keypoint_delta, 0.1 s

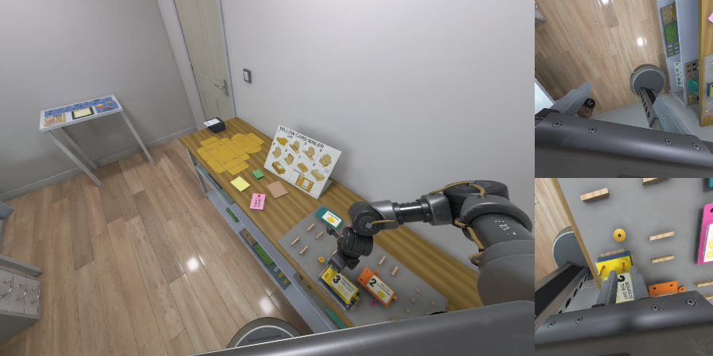R 266 724 237, 0 100 0, 76 0 65, 23. L -501 249 158, 0 100 0, 99 0 12, 110. Base. Head -7 46. Camera 819, 0 72 70, 100 0 0

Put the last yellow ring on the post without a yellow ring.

R510474480498501496505501502 L500500500 B500500500
